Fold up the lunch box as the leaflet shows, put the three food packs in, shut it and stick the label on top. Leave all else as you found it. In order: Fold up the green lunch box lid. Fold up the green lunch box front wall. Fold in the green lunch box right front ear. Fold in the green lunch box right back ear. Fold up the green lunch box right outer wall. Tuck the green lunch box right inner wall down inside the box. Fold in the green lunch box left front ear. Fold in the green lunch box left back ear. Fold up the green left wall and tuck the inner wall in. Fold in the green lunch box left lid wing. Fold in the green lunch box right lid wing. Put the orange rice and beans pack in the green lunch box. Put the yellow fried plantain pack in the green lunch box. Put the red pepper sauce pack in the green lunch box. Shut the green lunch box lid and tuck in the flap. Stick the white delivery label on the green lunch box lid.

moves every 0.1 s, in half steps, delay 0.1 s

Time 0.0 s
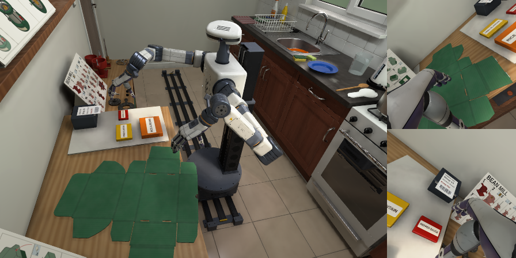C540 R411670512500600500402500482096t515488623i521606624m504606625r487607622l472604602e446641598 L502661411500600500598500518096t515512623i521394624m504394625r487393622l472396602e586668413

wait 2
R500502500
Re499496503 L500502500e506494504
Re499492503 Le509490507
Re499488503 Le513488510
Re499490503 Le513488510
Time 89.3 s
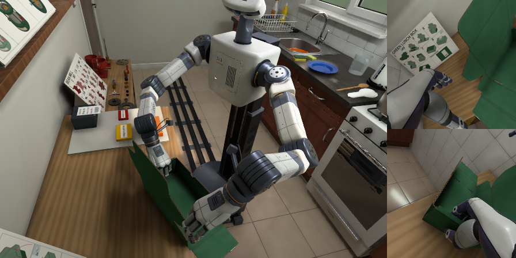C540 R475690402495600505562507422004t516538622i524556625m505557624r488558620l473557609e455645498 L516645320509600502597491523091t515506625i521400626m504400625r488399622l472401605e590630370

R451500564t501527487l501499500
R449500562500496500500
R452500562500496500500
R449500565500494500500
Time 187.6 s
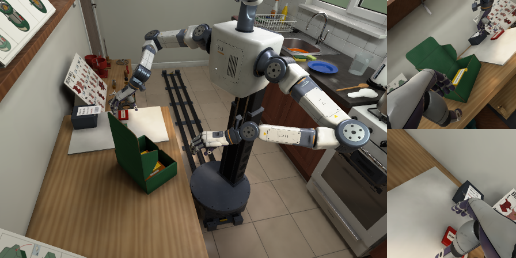C540 R416679494498600499406498467096t515489623i521604625m504605625r487605621l472603603e449617583 L515668411459591503591541494042t515482624i521425625m504424625r487424622l472423610e634620384

R456550567502514497500
R473552542501510498500
R487530520
hold
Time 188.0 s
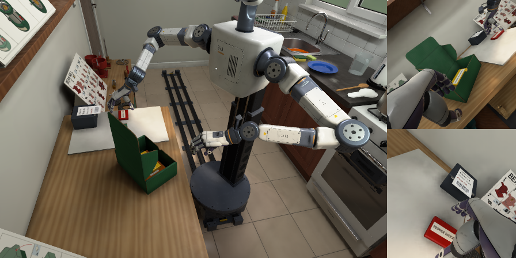C540 R408688506500600500403500476096t515489623i521604625m504605625r487605621l472603603e452613589 L515668411460591502591541494042t515482624i521425625m504424625r487424622l472423610e634620384

hold
hold
hold
R500532500t500509501i500494501m500493501r500494500l500496502
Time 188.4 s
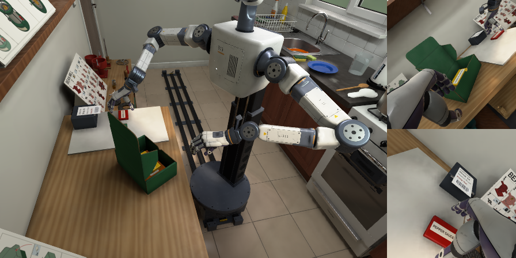C540 R409688506500600500403500476096t515489623i521604625m504605625r487605621l472603603e453614589 L515668411460591502591541494042t515482624i521425625m504424625r487424622l472423610e634620384

R501560503t500516501i500487501m500487501r500488500l500491504e496518488
R502552504i500487500m500487500r500488500
R500518500t500512500i500490500m500489500r500488500l500498501
Rt500512500i500490500m500488500r500488500l500494502
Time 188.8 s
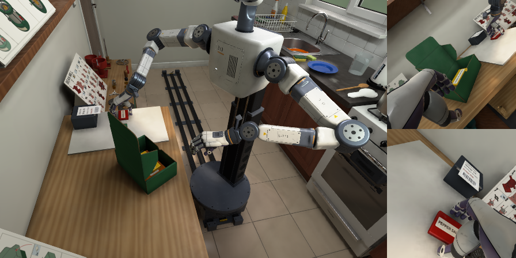C540 R408696506500600500403500476072t515504624i521591626m504592625r487593621l472595607e452616588 L515668411460591502591540494042t515482624i521425625m504424625r487424622l472423610e634620384

Rt500514500i500489500m500488500r500488500l501483502
Rt500512500i500490500m500488500r500488500l501481502
Rt500510500i500489500m500488500r500488500l500485501
Rt500502500i500500499m499500500r501500500l500498500
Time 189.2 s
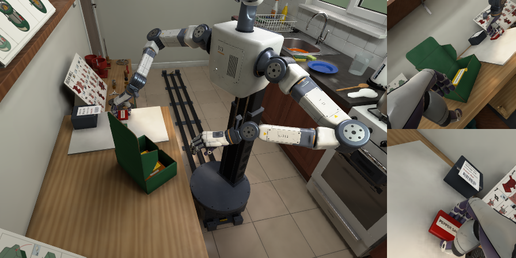C540 R409696506500600500403500476052t515514625i521581626m504580626r487580622l473578609e452616587 L515668411459591502591541494042t515482624i521425625m504424625r487424622l472423610e634620384

Rt500509498i500498499m500501499r500499500
Rt500517497i500497499m500501499r500499500l500503500
Rt500517497i500494499m500498499r500499500
Rt500516497i500491499m500494499l500498500
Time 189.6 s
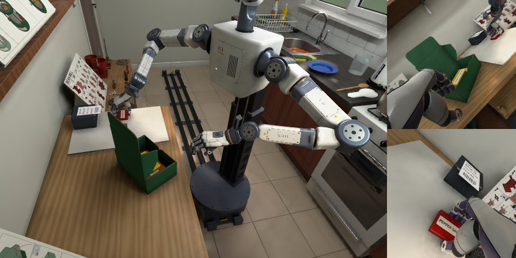C540 R409696506500600500403500476051t516515624i521581625m504581625r487580622l473578609e452616588 L515668411460591502591541494042t515482624i521425625m504424625r487424622l472423610e634620384

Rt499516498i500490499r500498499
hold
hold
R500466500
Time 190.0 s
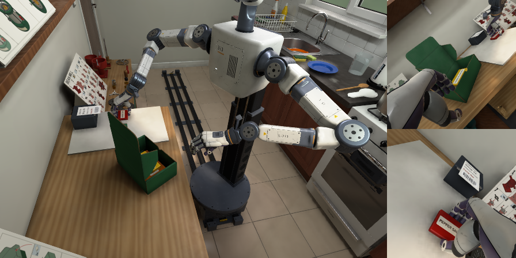C540 R409696506500600500403500476050t516515624i521581625m504581625r487580621l473576609e452616587 L515668411460591502591541494042t515482624i521425625m504424625r487424622l472423610e634620384

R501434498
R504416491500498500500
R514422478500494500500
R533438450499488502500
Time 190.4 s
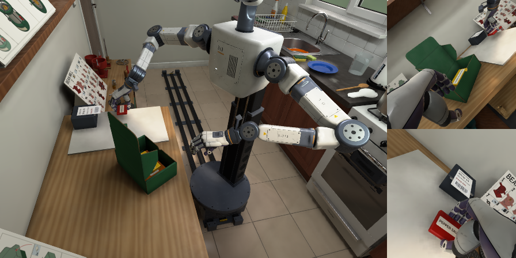C540 R409684505500600500403500475050t515515624i521580625m504581625r487579621l473576609e452612589 L515668411460591502591541494042t515482624i521425625m504424625r487424622l472423610e634620384

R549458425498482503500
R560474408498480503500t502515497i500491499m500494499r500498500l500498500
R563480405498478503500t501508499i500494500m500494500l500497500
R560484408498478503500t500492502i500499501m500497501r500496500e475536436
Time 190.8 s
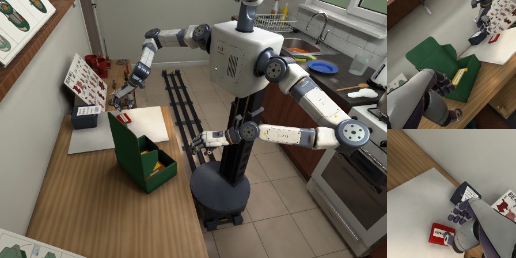C540 R419675490498600499407497464026t515531622i521571624m504575624r487578621l473575609e449615584 L515668411460591502591540494042t515482624i521425625m504424625r487424622l472423610e634620384

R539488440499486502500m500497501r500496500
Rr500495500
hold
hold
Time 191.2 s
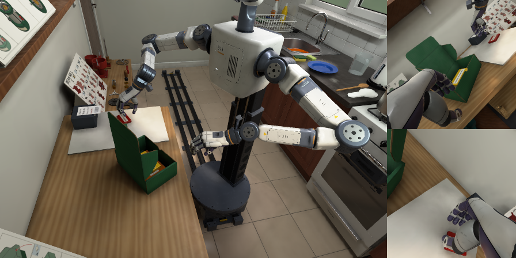C540 R426673479496600498410496456032t515523624i521570625m504571625r487573621l473574609e446620575 L515668410460591503591541494042t515482624i521425625m504424625r487424622l472423610e634620384

R484508521501494498500t500491500i500509500m500509500r500508500l500507500
R470514538501490498500t500479500i500521500m500521500r500519501l500519499
R462520551501488498500t500472501i500527501m500523502r501521501l499526495
R462520551501486498500t500477500m500522500r500518500
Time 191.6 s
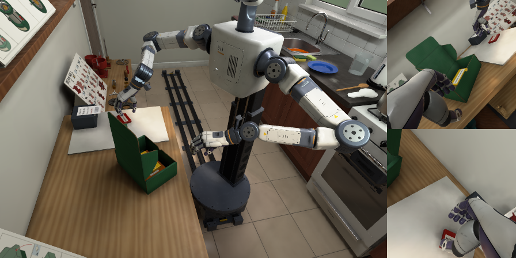C540 R421676486497600499413497451069t515505625i521589626m504588626r487588622l472591608e448616582 L515668410459591503591541494042t515482624i521425625m504424625r487424622l472423610e634620384

R459520552502486497500r500513499l500510496
R461522549502488497500i500504499r500509499l500503499
R470528538501490498500
R481534526501492498500r500502500
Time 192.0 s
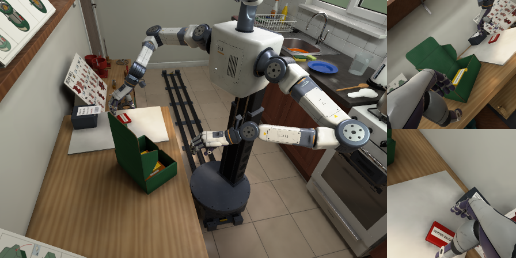C540 R414680495499600500417499444092t515493625i521600626m504601625r488601621l472601604e451612588 L515668411460591502591541494042t515482624i521425625m504424625r487424622l472423610e634620384

R490540515
R497538505
R500524500l500501499
hold
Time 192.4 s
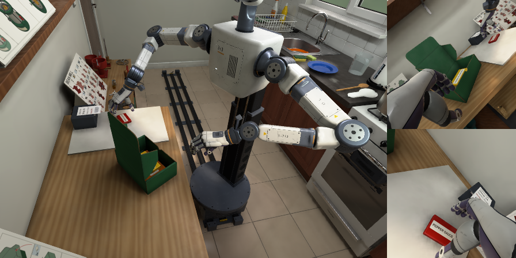C540 R413687497500600500419500442093t515493624i521601625m504601625r488602621l472600605e452612589 L515668411460591502591541494042t515482624i521425625m504424625r487424622l472423610e634620384

hold
R500500500
hold
hold
R498516499500502500500t500511500i500488500m500488500r500488500l499489504
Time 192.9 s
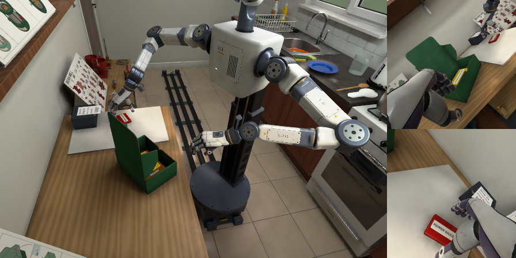C540 R413688497500600500418500442094t515492624i521601625m504601625r488602621l473598606e452613589 L515668411460591502591541494042t515482624i521425625m504424625r487424622l472423610e634620384

R498532499500504500500l499488504
R498544499500504500500t500510500i500490500m500488500r500488500l499487502
R498542499500504500500t500509500i500490500m500488500r500488500l500492499
R498526499t500511500i500489500m500488500r500488500
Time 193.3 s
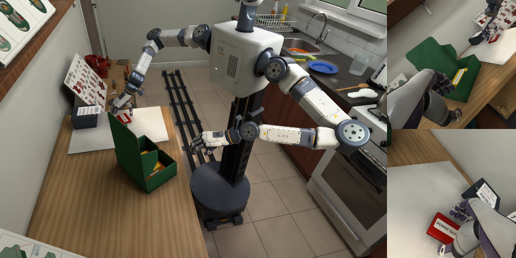C540 R412694497500600500417500444070t515504625i521589626m504588625r488589622l473583611e452616587 L515668411460591502591541494042t515482624i521425625m504424625r487424622l472423610e634620384

Ri500490500m500488500r500488500l500492499
Rt500508500i500489500m500489500r500489500l499495500
R502502501t500499500i500500499m500499500r500495500l499498500
Rt500507499i500499499m500500499r500499500
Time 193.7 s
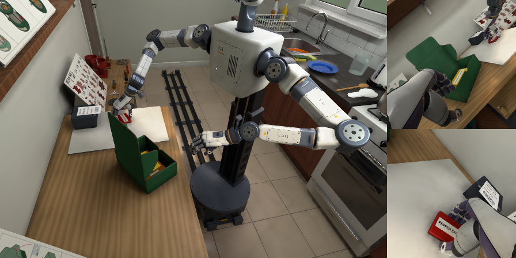C540 R412696497500600500417500445052t516510625i521577626m504577626r487576622l473575609e452617586 L515668411459591502591541494042t515482624i521425625m504424625r487424622l472423610e634620384

Rt500516498i500497499m500500499r500499500
Rt500521497i500492499m500498499
Rt499518497m500496499
Rt499520497i500488499m500492499l500497500
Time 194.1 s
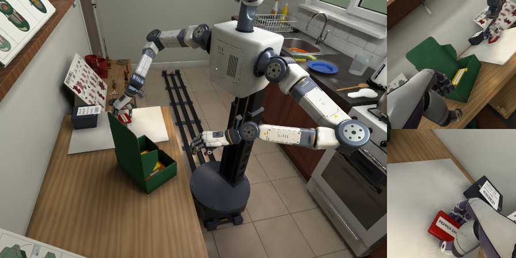C540 R412696497500600500417500445050t516513624i521578625m504578625r487577622l472576609e452617586 L515668411460591502591541494042t515482624i521425625m504424625r487424622l472423610e634620384

Rt499519497r501497499
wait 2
R500482500
R500462500
R498440499
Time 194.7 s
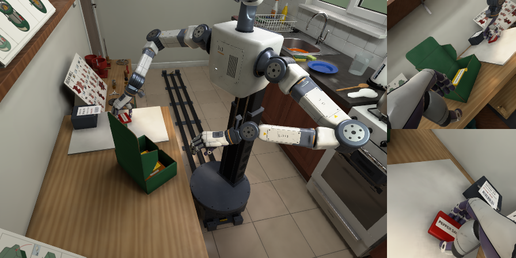C540 R412693497500600500417500445050t516512624i521577626m504577625r488577622l472573609e452616587 L515668411460591502591541494042t515482624i521425625m504424625r487424622l472423610e634620384

R503430495
R518432476499500502500
R535442454499498502500e486496481
R548458434498498503500
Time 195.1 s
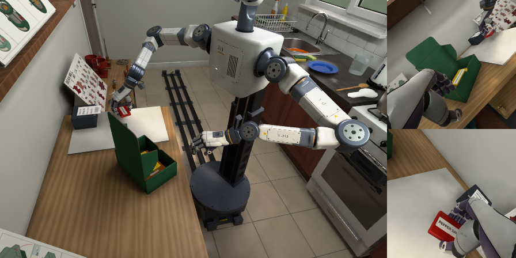C540 R415681494499600500417499445050t516512624i521577626m504577625r488577622l472573609e452613588 L515668411460591502591541494042t515482624i521425625m504424625r487424622l472423610e634620384

R554470421498498503500
R562476416496496502500
R560476415498496503500
R561476418498496503500
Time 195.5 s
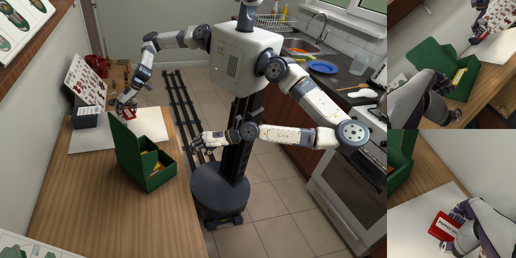C540 R426675478497600497418496443050t516512624i521577626m504577625r488577622l472573609e447618579 L515668411460591502591540494042t515482624i521425625m504424625r487424622l472423610e634620384

R564478417498496503500e478538416
R567484417498496503500e482536411
R569488414498494503500e487538403
R573494414499492502500e495540401
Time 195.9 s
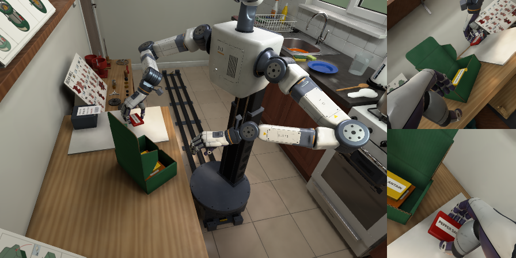C540 R439671461495600496420493441050t516512624i521577626m504577625r488577622l472573609e443626563 L515668411460591502591540494042t515482624i521425625m504424625r487424622l472423610e634620384

R578500415499492502500e502538398
R581502412497490501500e507534395
R579502413496490502500e513530396
R579500413499490502500e519526395
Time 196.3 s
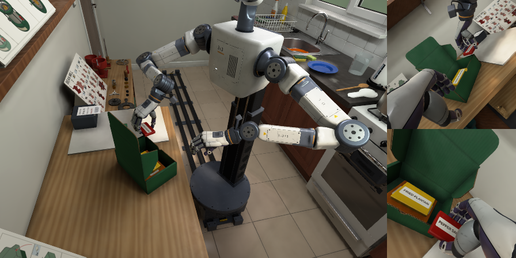C540 R454670443494600494424492436050t516512624i521577626m504577625r488577622l472573609e443634542 L515668411460591502591540494042t515482624i521425625m504424625r487424622l472423610e634620384

R571502413499490502500e526520395
R543506406501492498500t498520497i499489498m501493499r500498500e525510404
R503512401504494493500e521496413
R460516404508496491500e515484426
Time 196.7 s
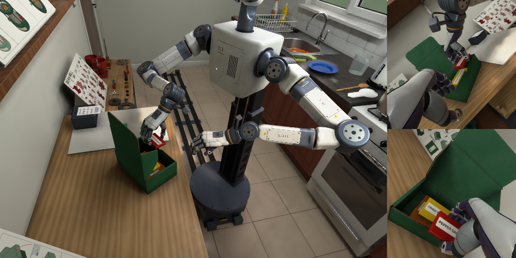C540 R466671425494600495428492431050t515512624i521577625m504577626r488577622l472573609e447638521 L515668411460591502591540494042t515482624i521425625m504424625r487424622l472423610e634620384

R435518417509498489500e510480444
R448510452505500492500
R476502482
Rt501520497r500497499
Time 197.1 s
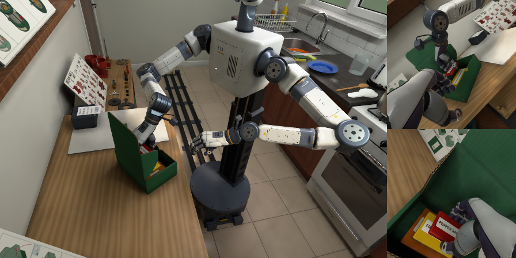C540 R457674411500600500428501430050t514512624i521577625m504577626r488578622l472573609e450635508 L515668410460591502591540494042t515482624i521425625m504424625r487424622l472423610e634620384

hold
hold
R496520499
R494540498500502500500
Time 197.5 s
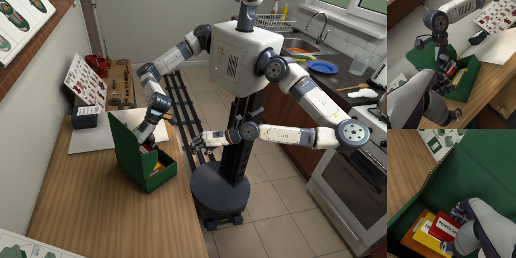C540 R457674411500600500428500430050t515512624i521577625m504577626r487578621l472573609e450635509 L515668411460591502591541494042t515482624i521425625m504424625r487424622l472423610e634620384

R497550501
R500546500
R500542500
R500536500
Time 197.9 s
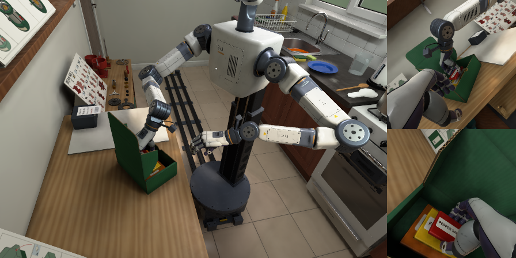C540 R456684411500600500428500431050t515512624i521577625m504577626r487578621l472573609e452638509 L515668411460591502591541494042t515482624i521425625m504424625r487424622l472423610e634620384

R501520498
hold
hold
Li500499500
R500502500 Lt516494500i501489500m500496501r500499500
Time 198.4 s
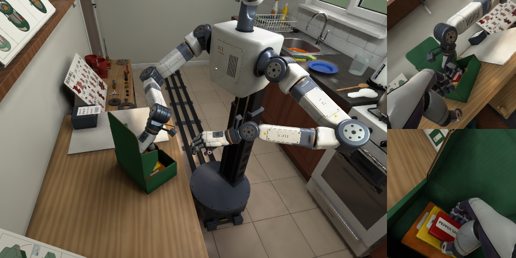C540 R456687411500600500428500431050t515512624i521577625m504577626r487577621l472573609e453640510 L515668411460591502591541494042t515482624i521425625m504424625r487424622l472423610e634620384

Lt541473492i502466495m500479503r499488501l499496499
Lt552451477i504448484m500452498r498465498l495483496
Lt538436461i504449476m501438485r496446487l491470489
Rt502520497r500498500 Lt502435454i503467480m501450480r496446477l490463480
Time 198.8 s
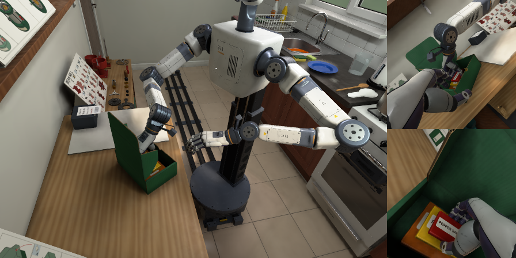C540 R456687411500600500428500431050t515512624i521577625m504577626r487577621l472573609e453640510 L515668411460591502591541494047t563450613i524384618m504391628r486402622l470413608e634620384

Lt486457469m501473483r497465479l493472481
Lt489482487i501493493m500489491r499490492l498490492
Lt496499501i502500500m500502501r500502502l499497497
Lt497508510i502510509m500549519r502530517l500509507
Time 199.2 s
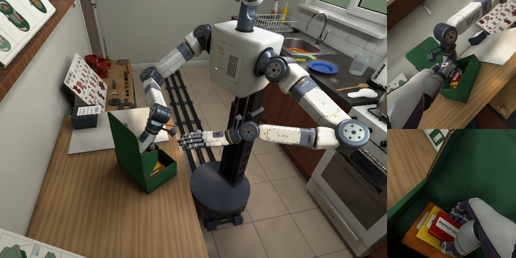C540 R456687411500600500428500431050t516512624i521577625m504577626r487577622l472573609e453640510 L515668411460591502591541494027t559398575i526360600m504352608r482360602l462382590e634620384

Lt489514516i503519516m500597498r505580509l505541515
Lt479519516i502523516m501597458r507598469l514576495
Lt478516510m502560442r506572444l516571462
Li500510505r503526447l517538450
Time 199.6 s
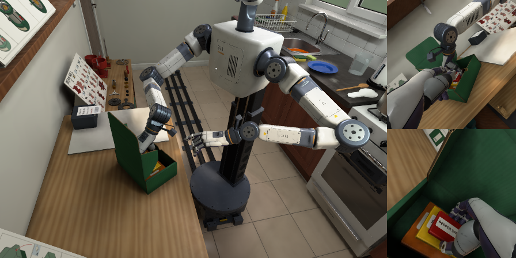C540 R456687411500600500428500431050t516512624i521577625m504577626r487577622l472573609e453640510 L515668411460591502591541494000t544414593i529380616m505455594r489453599l463445599e634620384

Rt500520497 Lt492505501i500507504m500502486l507506467
Lt498503500m500500493l499500489
Rt500515499i500492499m500495499 Lt500502500m500499495r500499497l500500497
Rt500505500i500497500m500498500r500499500 Lt500501500
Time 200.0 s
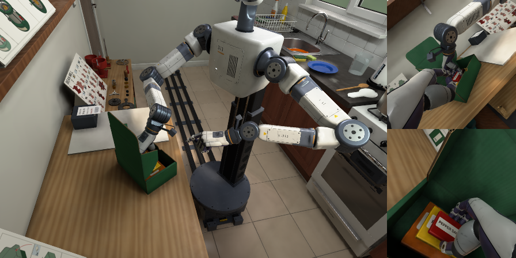C540 R456687411500600500428500431050t516512624i521577625m504577626r487577622l472573609e453640510 L515668411460591502591541494000t533421594i529389621m506461566r490463560l478463556e634620384

Rt500499500i500501500m500501500r500501500l500501500
Rt500497500i500503500m500504500r500504500l500504500
Rt500496500i500505500m500506500r500506500l500506500
Rt500492500i500511500m500512500r500510500l500516500
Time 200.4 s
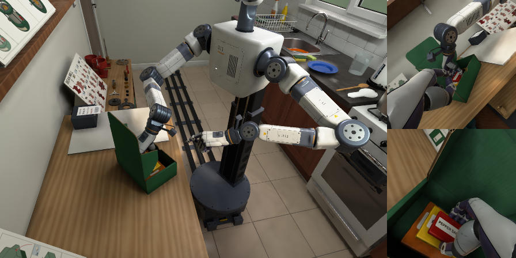C540 R456687411500600500428500431054t516509624i521579625m504578625r487579622l472575609e453640510 L515668411460591502591541494000t533422594i529390622m505460564r490462559l478463554e634620384

Rt500496500i500512500m500513500l500513500
Ri500510500m500511500
R500496500t499501500i500502500l501502500
R503460502t499501500i500498500m500498500e488482497
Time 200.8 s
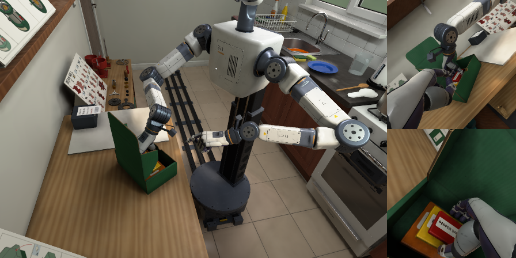C540 R456687411500600500428500431072t516505624i521591626m504592625r487588622l472590609e453640510 L515668411460591502591541494000t533422594i529390622m505460564r490462559l478463554e634620384

R507420504i500496500m500496500e479466496
R507394504497498498500t500501500m500496500e476460496
R504390505496498492500i500499500e477460499
R498386503495498489500e477458499
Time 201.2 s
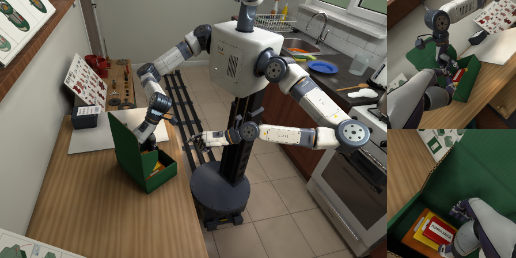C540 R457671412501600498428500430068t515505625i521588626m504589625r487588622l473588609e450635509 L515668411459591502591541494000t533422594i529390622m505460564r490462559l478463554e634620384

R496386502493496488500e479456498
R496386502490496489500e481456500
R496386502490496489500
R496386502492496487500
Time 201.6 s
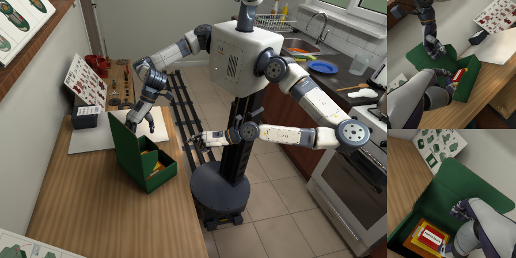C540 R457645412510599492430501429067t515506624i521588626m504588625r487588622l473588609e445624509 L515668411460591502591541494000t533422594i529390622m505460564r490462559l478463554e634620384

R494386498492496487500 L494500501499500502500
R485392490494496487500 L466498511497494515500
R472404477496496488500 L435496519494488527500
R449436454499498490500 L420496524493484536500
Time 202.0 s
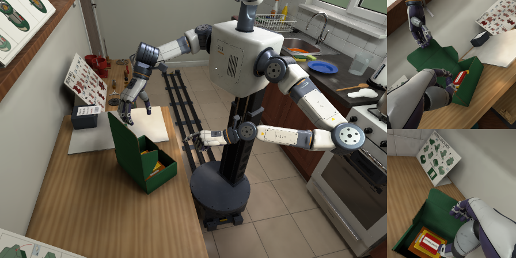C540 R455625411518598488432504427067t515506624i521588626m504588625r487588622l473588609e443617507 L510668412454589500588546495000t533422594i529390622m505460564r490462559l478463554e633624385

R428470431503498492500 L415496523492484538500
R416492421505500492500 L414498525492484538500
R415500418507500493500 L414498525492484538500
R426518427507500493500 L415496523489484538500
